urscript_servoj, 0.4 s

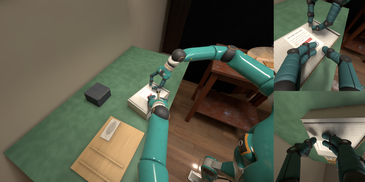R joints 108 62 -71 88 -90 62 62, 657 -121 94, 36 33 -87, -93 24 -29, 14, tips 0 -16 146, 12 14 146, -12 15 146. L joints 108 60 -83 106 -105 25 -67, 583 -40 91, 38 -73 -57, -87 -50 6, 14, tips 0 16 145, 12 -15 147, -12 -15 146. Torso joints 383. Base. Camera 421 409 641, 38 -57 -73, -81 -58 2
servoj([1.8863, 1.0833, -1.2437, 1.5283, -1.5654, 1.0908, 1.0776]) # right
rq_move(227) # right
set_thumb([0.000, -0.016, 0.146]) # right
set_index([0.012, 0.014, 0.146]) # right
set_middle([-0.012, 0.015, 0.146]) # right
servoj([1.8934, 1.0386, -1.4479, 1.8471, -1.8299, 0.4308, -1.1735]) # left
rq_move(227) # left
set_thumb([0.000, 0.016, 0.145]) # left
set_index([0.012, -0.015, 0.147]) # left
set_middle([-0.012, -0.015, 0.146]) # left
set_torso([0.383])
set_base([0.000, 0.000, 0.0000])

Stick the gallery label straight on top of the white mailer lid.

servoj([1.8775, 1.0811, -1.2459, 1.5235, -1.5681, 1.0853, 1.0726]) # right
rq_move(226) # right
set_index([0.012, 0.016, 0.147]) # right
servoj([1.8922, 1.0273, -1.4549, 1.8301, -1.8076, 0.4310, -1.1917]) # left
rq_move(228) # left
set_index([0.012, -0.014, 0.146]) # left
set_middle([-0.012, -0.013, 0.146]) # left
set_base([0.000, 0.000, -0.0001])
